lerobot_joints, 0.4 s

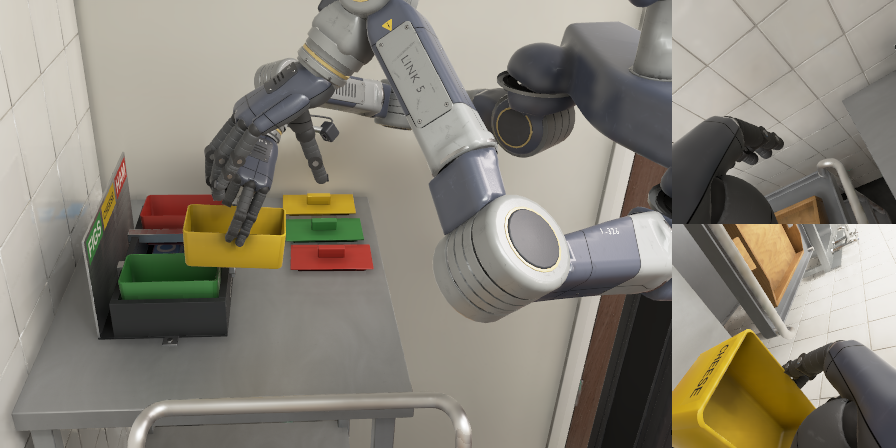R joints 58 80 -70 87 102 -68 -65, 557 -213 190, 42 2 -91, 13 99 8, 86, tips 15 -4 125, 23 100 126, 7 96 126, -10 43 56, -22 42 51. L joints 14 107 -53 75 63 -110 51, 535 49 390, 0 0 -100, -100 0 0, 96, tips 15 12 123, 21 -106 124, 4 -106 125, -13 -107 122, -28 -104 102. Torso joints 574. Base. Camera 623 802 754, -19 -85 -49, -98 20 2
{"right_j1.pos": 58.0, "right_j2.pos": 79.6, "right_j3.pos": -69.7, "right_j4.pos": 87.5, "right_j5.pos": 101.5, "right_j6.pos": -68.1, "right_j7.pos": -64.8, "right_grip.pos": 90, "right_thumb_x.pos": 14.6, "right_thumb_y.pos": -3.7, "right_thumb_z.pos": 125.2, "right_index_x.pos": 23.5, "right_index_y.pos": 99.7, "right_index_z.pos": 126.2, "right_middle_x.pos": 6.6, "right_middle_y.pos": 95.8, "right_middle_z.pos": 125.7, "right_ring_x.pos": -10.1, "right_ring_y.pos": 43.1, "right_ring_z.pos": 55.9, "right_little_x.pos": -22.1, "right_little_y.pos": 42.1, "right_little_z.pos": 50.9, "left_j1.pos": 13.6, "left_j2.pos": 107.4, "left_j3.pos": -53.4, "left_j4.pos": 74.7, "left_j5.pos": 63.1, "left_j6.pos": -110.2, "left_j7.pos": 51.5, "left_grip.pos": 100, "left_thumb_x.pos": 15.1, "left_thumb_y.pos": 12.0, "left_thumb_z.pos": 123.1, "left_index_x.pos": 21.1, "left_index_y.pos": -105.7, "left_index_z.pos": 124.2, "left_middle_x.pos": 4.0, "left_middle_y.pos": -106.2, "left_middle_z.pos": 125.3, "left_ring_x.pos": -12.5, "left_ring_y.pos": -106.9, "left_ring_z.pos": 121.5, "left_little_x.pos": -28.1, "left_little_y.pos": -104.4, "left_little_z.pos": 102.2, "t1.pos": 574.0, "forward.pos": 0.0, "left.pos": 0.0, "turn_left.pos": 0.0}

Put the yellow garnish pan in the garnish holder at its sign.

{"right_j1.pos": 53.9, "right_j2.pos": 81.3, "right_j3.pos": -65.7, "right_j4.pos": 65.5, "right_j5.pos": 105.9, "right_j6.pos": -75.4, "right_j7.pos": -82.0, "right_grip.pos": 74, "right_thumb_x.pos": 15.5, "right_thumb_y.pos": 11.4, "right_thumb_z.pos": 127.2, "right_index_x.pos": 23.5, "right_index_y.pos": 95.7, "right_index_z.pos": 127.2, "right_middle_x.pos": 6.4, "right_middle_y.pos": 87.5, "right_middle_z.pos": 125.5, "right_ring_x.pos": -10.2, "right_ring_y.pos": 43.4, "right_ring_z.pos": 55.8, "right_little_x.pos": -21.7, "right_little_y.pos": 42.1, "right_little_z.pos": 50.8, "left_j1.pos": 13.7, "left_j2.pos": 107.4, "left_j3.pos": -53.4, "left_j4.pos": 74.8, "left_j5.pos": 63.1, "left_j6.pos": -110.2, "left_j7.pos": 51.5, "left_grip.pos": 100, "left_thumb_x.pos": 15.1, "left_thumb_y.pos": 12.0, "left_thumb_z.pos": 123.1, "left_index_x.pos": 21.1, "left_index_y.pos": -105.7, "left_index_z.pos": 124.2, "left_middle_x.pos": 4.0, "left_middle_y.pos": -106.2, "left_middle_z.pos": 125.3, "left_ring_x.pos": -12.5, "left_ring_y.pos": -106.9, "left_ring_z.pos": 121.5, "left_little_x.pos": -28.1, "left_little_y.pos": -104.4, "left_little_z.pos": 102.2, "t1.pos": 574.3, "forward.pos": 0.0, "left.pos": 0.0, "turn_left.pos": 0.0}
